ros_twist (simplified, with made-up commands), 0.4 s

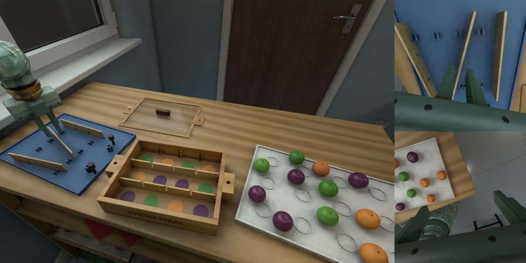R 542 -384 303, 0 0 -100, 0 -100 0, 110. L 399 622 77, 0 -1 -100, 97 -25 0, 19. Base. Head 26 41. Camera 198 38 455, 68 33 -66, 44 -90 0

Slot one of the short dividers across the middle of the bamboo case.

right_twist: {linear: {x: 0.000, y: 0.000, z: 0.000}, angular: {x: 0.00, y: 0.00, z: 0.00}}
right_gripper: {position: 0.110}
left_twist: {linear: {x: 0.000, y: 0.001, z: -0.014}, angular: {x: 0.00, y: 0.00, z: 0.00}}
left_gripper: {position: 0.019}
cmd_vel: {linear: {x: 0.000, y: 0.000}, angular: {z: 0.000}}
head: {pan: 0.00, tilt: 0.00}
